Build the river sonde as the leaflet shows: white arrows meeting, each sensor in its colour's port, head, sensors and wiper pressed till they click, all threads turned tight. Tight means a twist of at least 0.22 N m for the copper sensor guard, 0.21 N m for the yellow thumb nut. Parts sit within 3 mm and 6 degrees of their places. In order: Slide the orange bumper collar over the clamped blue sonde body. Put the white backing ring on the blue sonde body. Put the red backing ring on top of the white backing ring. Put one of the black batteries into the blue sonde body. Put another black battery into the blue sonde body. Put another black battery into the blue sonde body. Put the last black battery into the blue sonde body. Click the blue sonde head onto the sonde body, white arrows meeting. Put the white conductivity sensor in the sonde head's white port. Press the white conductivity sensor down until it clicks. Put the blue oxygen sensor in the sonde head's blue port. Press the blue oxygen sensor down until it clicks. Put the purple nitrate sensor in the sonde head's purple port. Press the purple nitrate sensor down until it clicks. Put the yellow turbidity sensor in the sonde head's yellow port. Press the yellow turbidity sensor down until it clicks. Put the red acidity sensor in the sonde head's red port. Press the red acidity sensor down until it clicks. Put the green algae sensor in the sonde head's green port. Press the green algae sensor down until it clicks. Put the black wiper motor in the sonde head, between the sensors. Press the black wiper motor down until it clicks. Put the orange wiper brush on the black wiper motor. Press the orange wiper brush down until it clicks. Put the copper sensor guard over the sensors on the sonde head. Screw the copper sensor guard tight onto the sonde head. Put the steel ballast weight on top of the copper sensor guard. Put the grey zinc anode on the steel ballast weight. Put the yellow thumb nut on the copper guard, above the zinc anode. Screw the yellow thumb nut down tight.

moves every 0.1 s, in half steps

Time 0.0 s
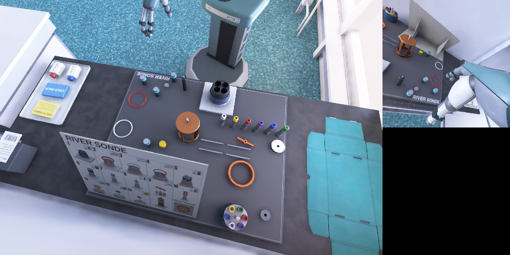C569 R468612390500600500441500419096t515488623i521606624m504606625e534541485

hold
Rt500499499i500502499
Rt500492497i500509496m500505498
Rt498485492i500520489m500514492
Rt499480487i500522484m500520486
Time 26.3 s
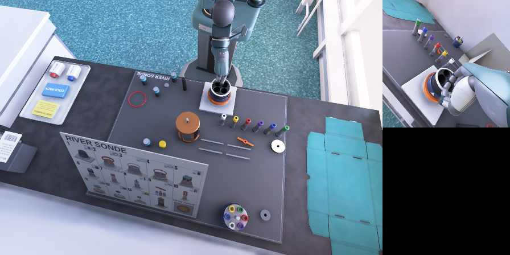C569 R525654359500600505495505400000t518537606i519552608m506545564e526541452

hold
hold
hold
Rt500502499i500498498
R500498500t499500500i500499500
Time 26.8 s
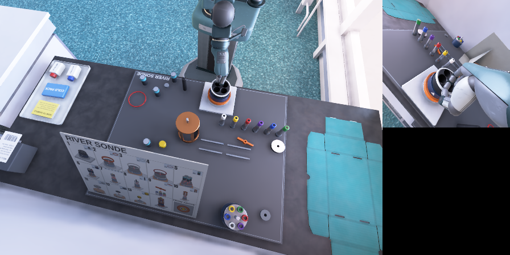C569 R525654359500600505495505400000t518537606i519552608m506545564e526541451

Rt500498500i500502500
R498496501t500495500i499504500
R498486501t501492501i499511500m500500502
R500478500t500496500m500499505
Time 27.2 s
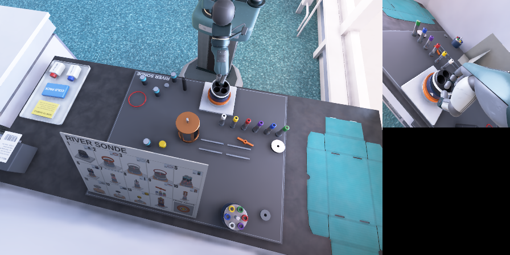C569 R525652359500600505495505400005t518532607i518559608m506545565e526541452

R500470500t500498500m500500504
R500466500m500500506
R500478500m500500505
Rm500499505
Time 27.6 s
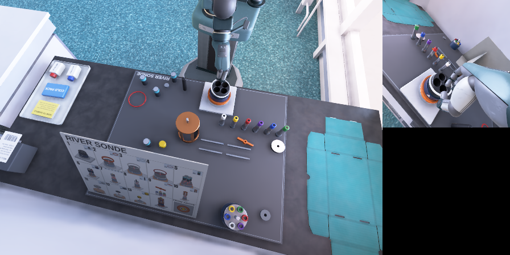C569 R525646359500600505495505400007t518531607i518563608m506544572e526541457

hold
hold
R488502495491502500500
R478506487483506502500
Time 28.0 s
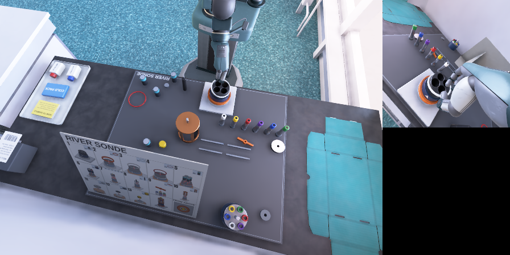C569 R524647358500600500493500400007t518531606i518563608m506543574e526541457

R474512484479506502500
R476516483477506503500
R476520483477506503500
R475522486479506504500
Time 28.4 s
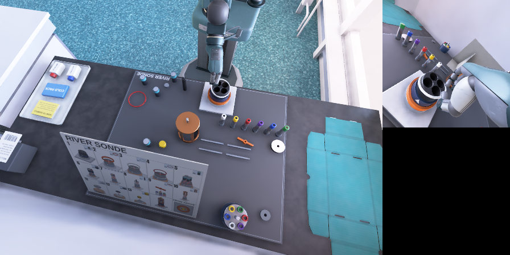C569 R519651353498599484489484402007t518531606i518563608m506543574e526541453

R484520490487504502500
R495518498
R496516502
R496514504
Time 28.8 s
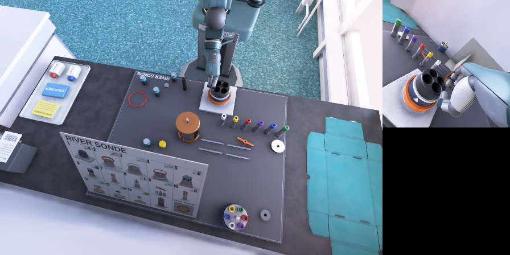C569 R517654353498598480488480403007t518532606i518563608m506543574e525542449

hold
hold
R501494497
R503484496
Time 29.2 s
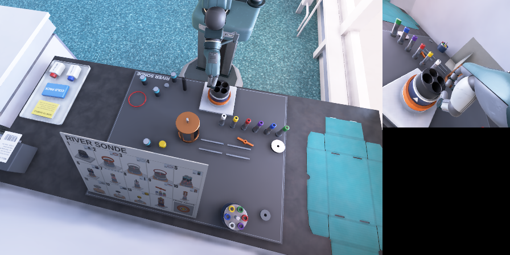C569 R517654353498598480488480403007t518532606i518563608m506543574e525542449

R502474499
R500470500
R500468500
R500474500
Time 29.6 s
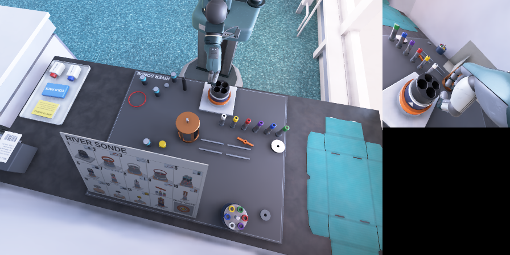C569 R517647353498598480488480403007t518531606i518563608m506543574e526541454

R500484500
hold
hold
hold
R494484501500502500500t500499500
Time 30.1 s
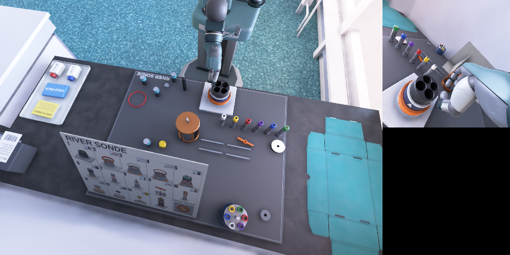C569 R517646353498598480488480403007t518531606i518563608m506543574e526541456

R485472501500504500500
R466478503503508501500
R444494503504514500500
R424506504506520499500
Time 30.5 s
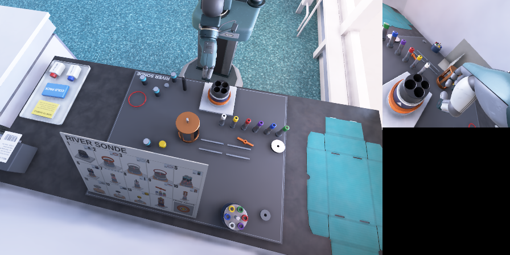C569 R510642353497598482482482403008t518531606i518563608m506543574e526541459

R410514507506524499500
R401520507506524499500
R394524508508524498500
R393526509508524498500
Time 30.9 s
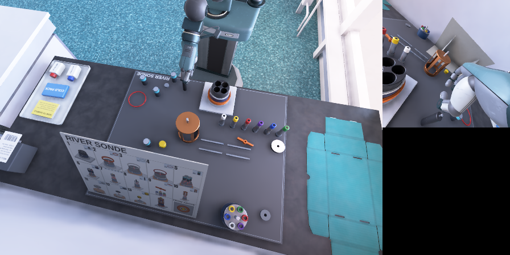C569 R490646354496599488465487407008t518531606i518563608m506543574e523541452

R394530510506524499500
R394532510506522499500
R395534510505522497500
R396538511505522497500
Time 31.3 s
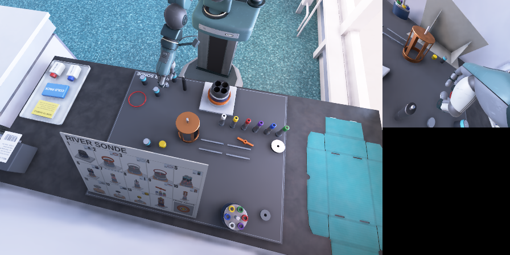C569 R469653356497600494449493414008t518531606i518563608m506543574e515544443

R398540510505520497500
R401544511505518497500
R407546511505516497500
R419548509504514498500
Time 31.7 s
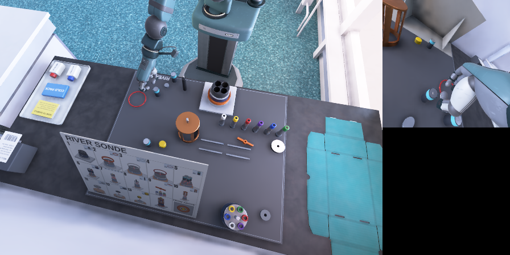C569 R448662358499600498437498422008t518531606i518563608m506543574e503549433

R435548508502510499500
R456542506503506501500
R474534506500504500500
R487520504
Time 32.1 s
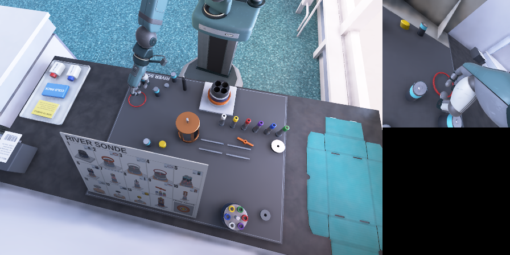C569 R439671359500600500433500426008t518531606i518563608m506543574e495554428

hold
hold
hold
hold
R500516500
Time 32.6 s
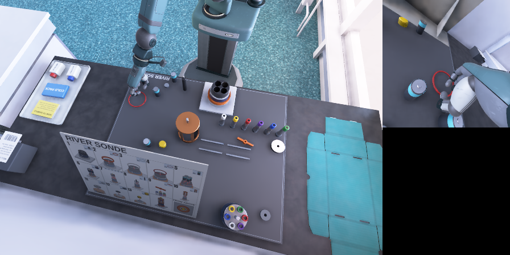C569 R438672359500600500433500426008t518531606i518563608m506543574e495555427

R501530497
R501532497
R500524500
hold
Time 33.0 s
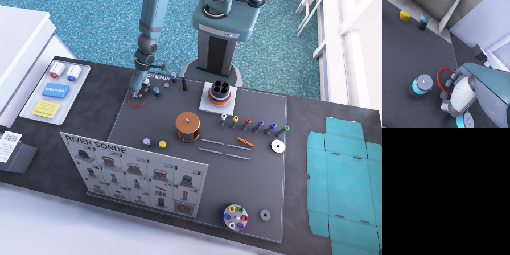C569 R438678359500600500433500426008t518531606i518563608m506543574e492558424

R500504500
hold
hold
Rt500505500i500495500
hold
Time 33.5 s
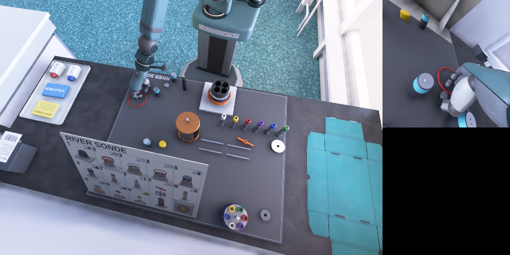C569 R438679359500600500433500426005t518532606i518561608m506543574e492558424

Ri500495500
Ri501495500
Rt500501500i501495500
Rt500501500i501495500
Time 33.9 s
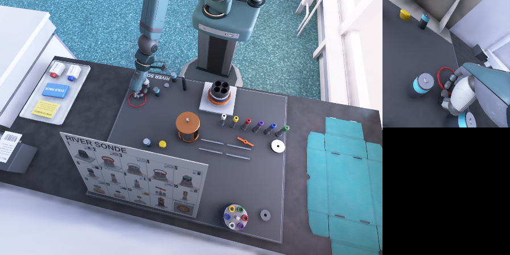C569 R438679359500600500433500426000t518536606i519555608m506543574e492558424

Rt500502500i500495500
Rt500503500
Rt500503500
Rt500501500i500499500
Rt500501498i500497498m500500499
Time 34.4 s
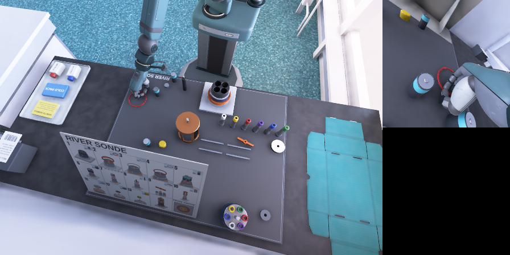C569 R438679359500600500433500426000t518538607i519553608m507543574e492558424

Rt500503497i501496497m500500497
R500500500t500503498
R500496500i501496498m500500497
R500492500m500500497
